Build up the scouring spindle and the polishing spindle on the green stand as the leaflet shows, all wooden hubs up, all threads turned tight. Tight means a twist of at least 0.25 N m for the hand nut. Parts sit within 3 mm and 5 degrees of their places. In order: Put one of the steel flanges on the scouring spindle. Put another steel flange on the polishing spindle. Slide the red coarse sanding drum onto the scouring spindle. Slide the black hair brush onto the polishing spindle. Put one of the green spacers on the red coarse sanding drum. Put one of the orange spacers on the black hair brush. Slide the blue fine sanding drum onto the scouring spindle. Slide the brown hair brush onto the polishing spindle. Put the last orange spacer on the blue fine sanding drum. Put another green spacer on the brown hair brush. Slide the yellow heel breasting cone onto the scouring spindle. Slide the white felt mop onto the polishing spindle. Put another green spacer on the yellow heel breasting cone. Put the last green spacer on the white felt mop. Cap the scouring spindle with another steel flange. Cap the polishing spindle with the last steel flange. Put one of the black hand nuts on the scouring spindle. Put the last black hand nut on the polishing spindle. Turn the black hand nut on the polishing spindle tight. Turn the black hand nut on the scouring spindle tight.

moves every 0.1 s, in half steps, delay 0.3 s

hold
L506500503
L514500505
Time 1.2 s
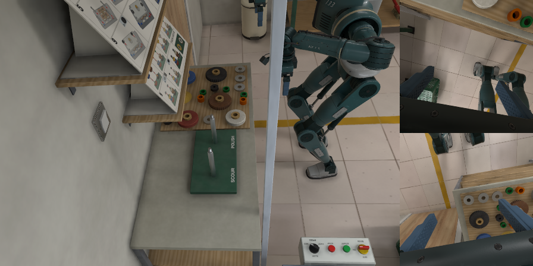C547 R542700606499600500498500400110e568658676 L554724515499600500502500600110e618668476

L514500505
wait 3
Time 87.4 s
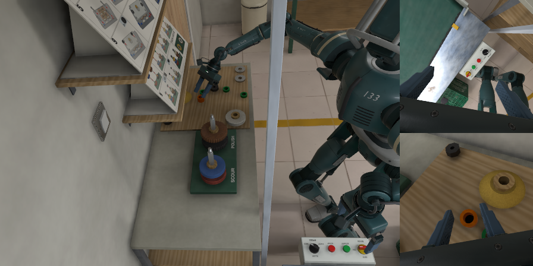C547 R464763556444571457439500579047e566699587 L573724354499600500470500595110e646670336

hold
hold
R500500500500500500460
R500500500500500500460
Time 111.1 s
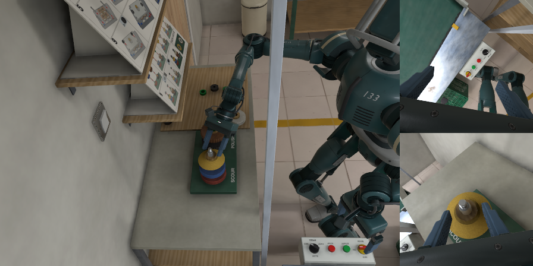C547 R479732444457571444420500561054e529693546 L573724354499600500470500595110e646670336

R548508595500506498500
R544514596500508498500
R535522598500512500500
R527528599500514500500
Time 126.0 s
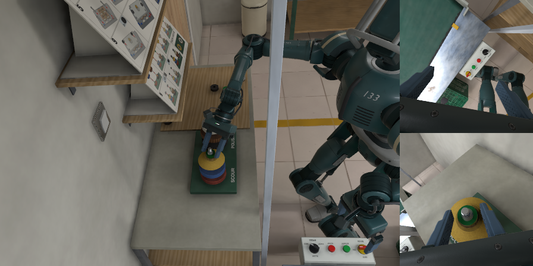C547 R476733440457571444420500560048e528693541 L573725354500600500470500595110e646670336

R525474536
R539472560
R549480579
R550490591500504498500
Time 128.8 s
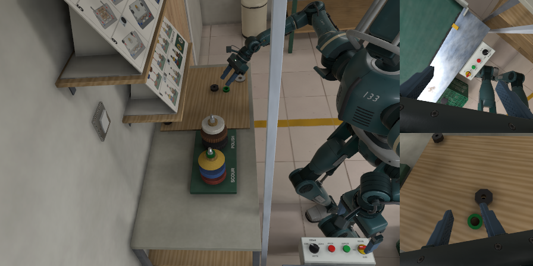C547 R496757569434571475464500593048e603695596 L573724354499600500470500595110e646670336

hold
R500522500
R500542498
R498542498
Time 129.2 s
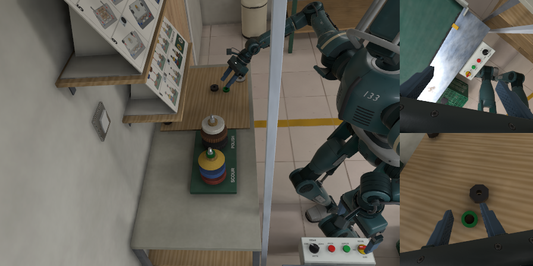C547 R496760570434571475465500594048e602695596 L573724354499600500470500595110e646670335

R500532500
R502518502
R500506500
hold
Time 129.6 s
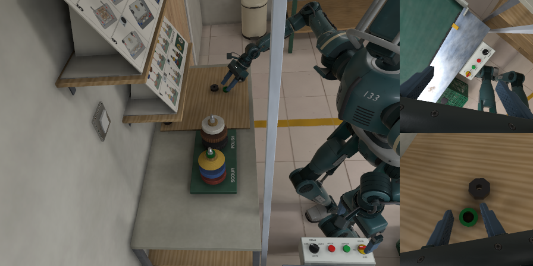C547 R496767570434571475465500594048e599695596 L573724354499600500470500595110e646670335

R500500500500500500460
R500500500500500500460
R500500500500500500460
R500500500500500500465
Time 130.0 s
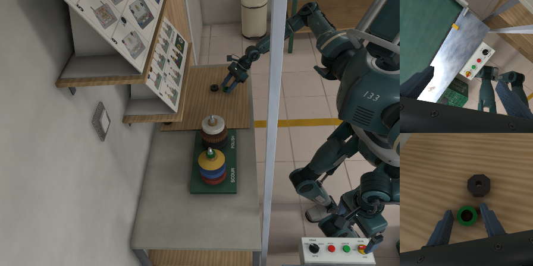C547 R496769570434571475465500594048e598695596 L573724354499600500470500595110e646670335

hold
hold
hold
hold
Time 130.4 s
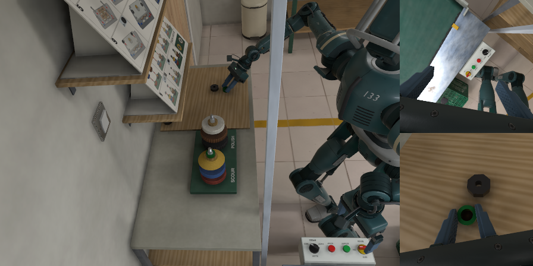C547 R496769570434571475465500594031e598695596 L573724354499600500470500595110e646670335

R499476494
R497452484
R495434461e516498499
R493426439
R489428425
R488438415500498500500
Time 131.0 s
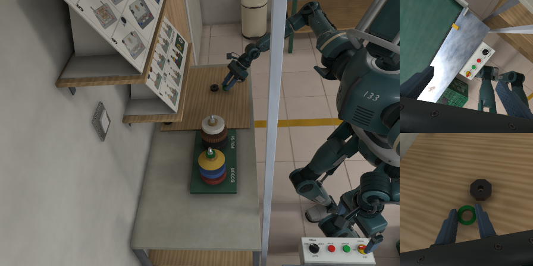C547 R495764569434571475465500594030e599694596 L573724355499600500470500595110e646670335

R486442408500496500500
R486444406500494500500
R484446406498492500500
R482446406498492500500
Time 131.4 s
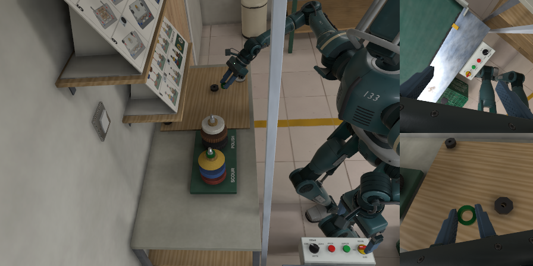C547 R494749553434571475464500593030e598694596 L573724354499600500470500595110e646670335

R480446406500490500500
R478448406500490500500
R476448406500492500500
R474450405500492500500
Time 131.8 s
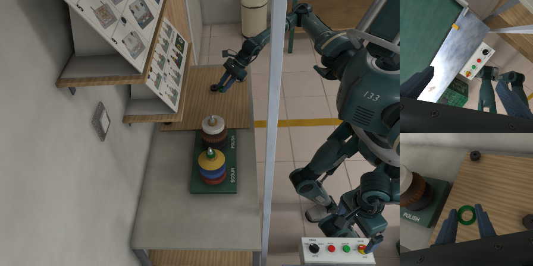C547 R491737533435571471460500592030e586694594 L573724354499600500470500595110e646670335

R474452405500494502500e416484456
R474458405500496502500e416480450
R475472401500496500500e417480442
R475490403
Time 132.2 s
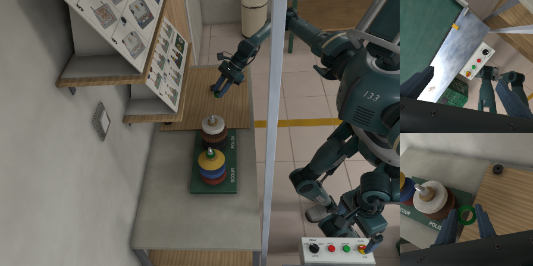C547 R486725512438571467454500589030e568693588 L573724354499600500470500595110e646670335

R481506424
R489516449
R496512476
R499506492
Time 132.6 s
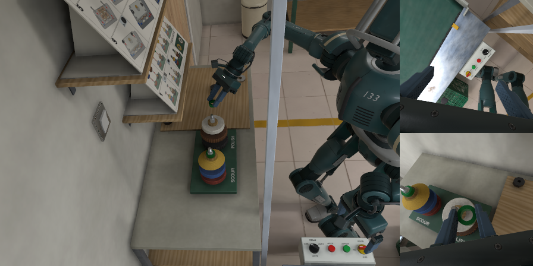C547 R481719491439571466451500587030e550689575 L573724354500600500470500595110e646671335

hold
hold
R500512502
R500526500
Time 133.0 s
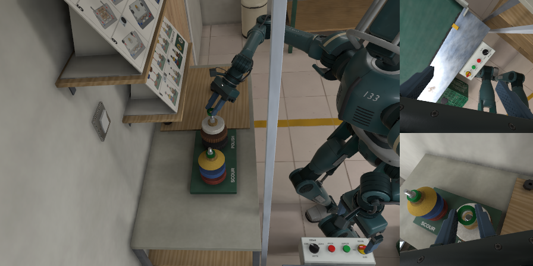C547 R479721483438571466451500587030e545690570 L573724354499600500470500595110e646670335

R500532500
R500530500
R500528502
R502526500
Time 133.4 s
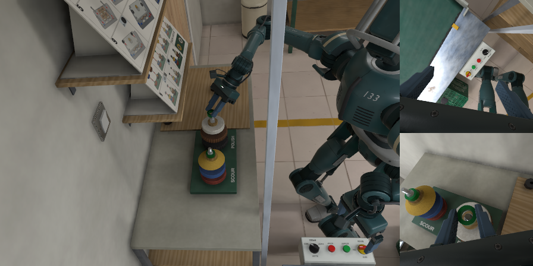C547 R479724483438571465451500587030e545691571 L573724354499600500470500595110e646671335

R500522500
R500516500500500500517
R500510500
hold
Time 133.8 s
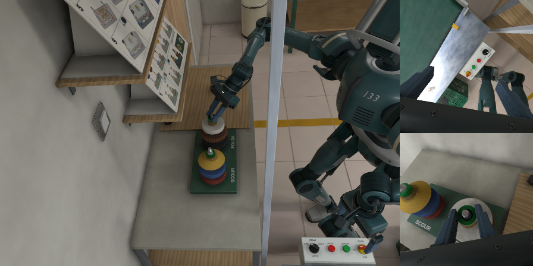C547 R479730483438571465451500587030e545693571 L573724354499600500470500595110e646671335

hold
hold
hold
R515486511
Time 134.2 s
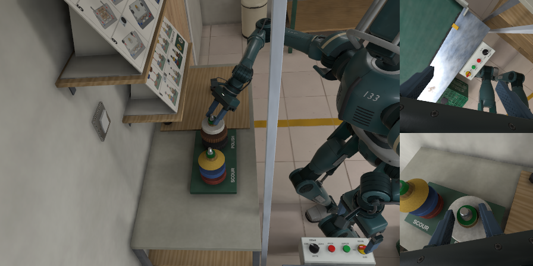C547 R479733483438571465451500587047e545694571 L573724354499600500470500595110e646671335

R530472523
R544468546
R554476567
R553492583500496500500
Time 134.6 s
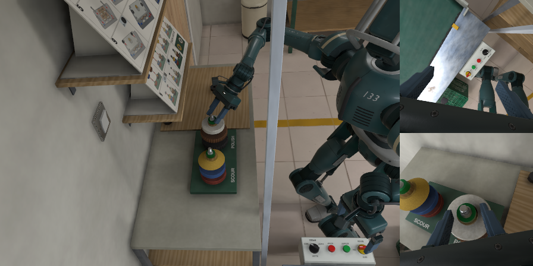C547 R481731485438571465451500587047e546693572 L573724354500600500470500595110e646671335

R544508588500494500500
R536518594500492500500
R532522595500488500506
R530524595500488498500
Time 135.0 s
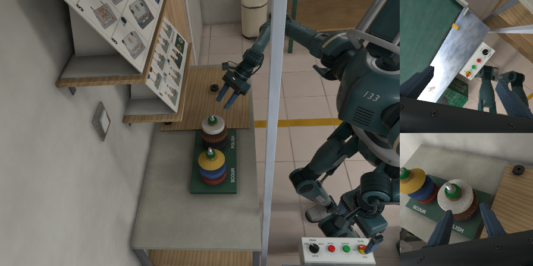C547 R492727500439570464450500587047e560693584 L573724354499600500470500595110e646671335

R527522597500486500509e598508523 Le500498500
R525522597500484500500e591510514
R523522596500484500506e578510507
R523524596500482500500e564510502
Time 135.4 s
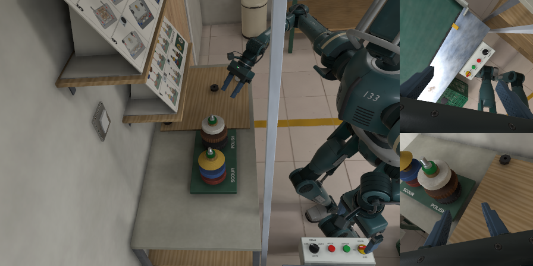C547 R499732521442571460443500582058e583694593 L573724354499600500470500595110e646671335

R525520597500480500500e552512499
R526522595500478500500e540516498
R526524595502480500500
R524528594502482500500
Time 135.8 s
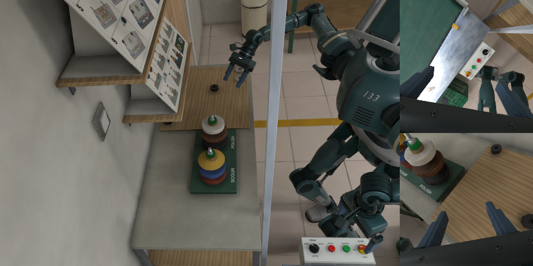C547 R504737543447570452433500574068e602697596 L573724354499600500470500595110e646670335

R524534592500484500500
R524540592500488500500
R524544591502490500500e502516498
R521548584502492500500e492516499
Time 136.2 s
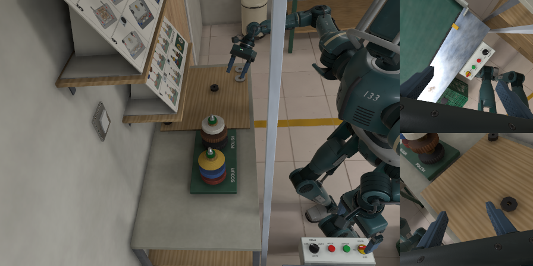C547 R509742564455571446423500564068e609700595 L573724354499600500470500595110e646670335

R517554576500494500500e484510501
R513552553500496500500e482512500
R507544529e490508499
R501526510502500500500
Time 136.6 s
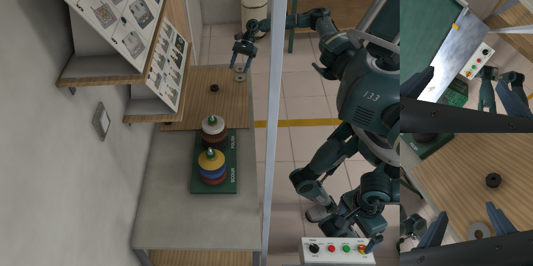C547 R514752583459571442419500558068e609703595 L573724354499600500470500595110e646670335

hold
hold
hold
R502502500500506500500
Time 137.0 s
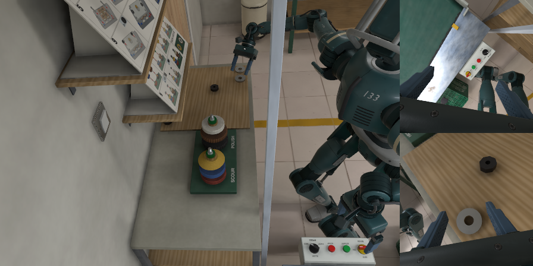C547 R515760589459570442418500557068e606704595 L573724354499600500470500595110e646670335

R502504500500514500500
R502504500500518500500
R500504502500520500500
R500506502500520500500
R502510500500518500500
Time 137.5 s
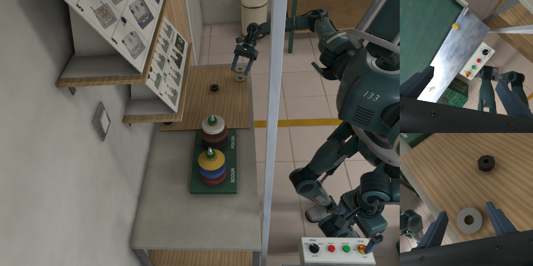C547 R515761589457571444421500561068e608704595 L573724354499600500470500595110e646670335

R502524498500510500500
R502536500500504500500
R500532500
R500524500
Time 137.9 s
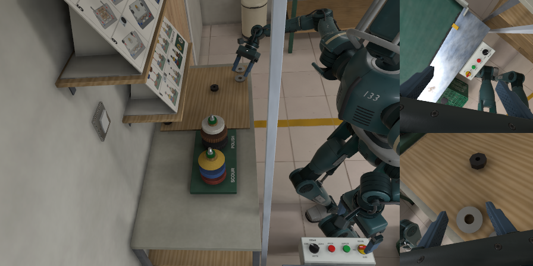C547 R515762589449571451431500572068e613704594 L573724354499600500470500595110e646670335

R500514500
hold
hold
R500500500500500500460
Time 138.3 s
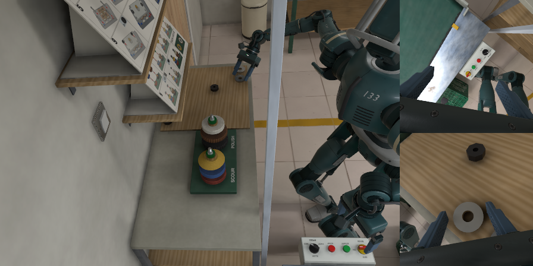C547 R515769589448571452432500573068e612705594 L573724354499600500470500595110e646670335

R500500500500500500460
R500500500500500500460
R500500500500500500460
R500500500500500500490
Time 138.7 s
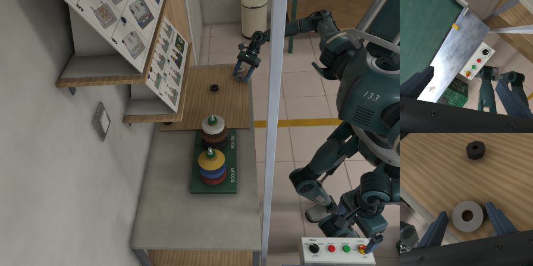C547 R515769589448571452432500573064e612705594 L573724354499600500470500595110e646670335

R500500500500500500490
R500500500500500500490
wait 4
R497478490e504498500
R494458475e514490499
R489446449e510482501
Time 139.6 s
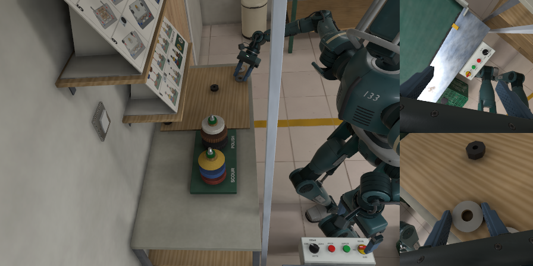C547 R515769589448571452432500573053e612705594 L573724354499600500470500595110e646670335

R483444424e508480501
R478448410
R478454406500498500500
R479458402
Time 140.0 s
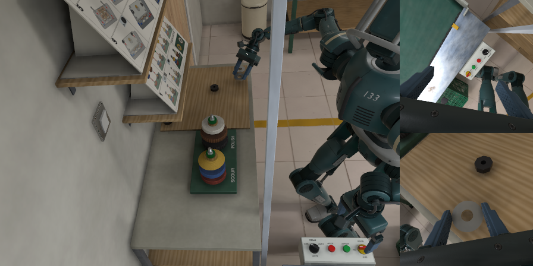C547 R514760581448571452432500574053e614703594 L573724354499600500470500595110e646670335

R479458402500498500500e474486504
R479456402498496500500
R481456402
R481458402500496500500
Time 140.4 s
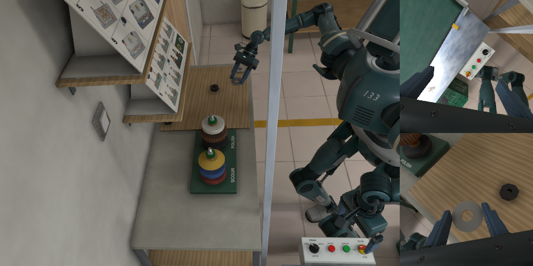C547 R509751560449571452431500573053e612698595 L573724354499600500470500595110e646670335

R481458402500496500500
R481458402500496500500e436500500
R481458400500496500500
R479460400500496500500
